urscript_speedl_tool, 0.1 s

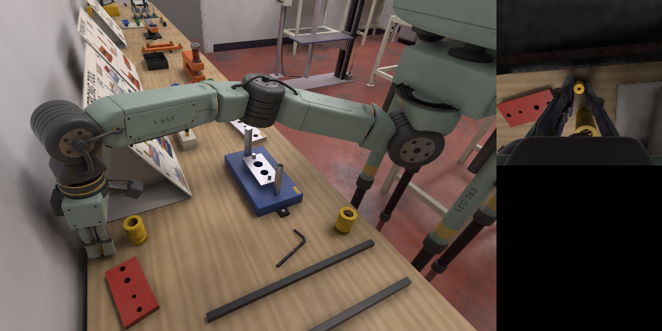R -270 445 297, -12 99 -4, -34 0 94, 18. Base. Camera 477, 2 64 77, 100 -3 0

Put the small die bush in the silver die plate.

speedl(in_tool([-0.047, -0.006, -0.132, 0.00, -0.03, 0.29]), a=5)
rq_move(255)
set_base([0.000, 0.000, 0.00])
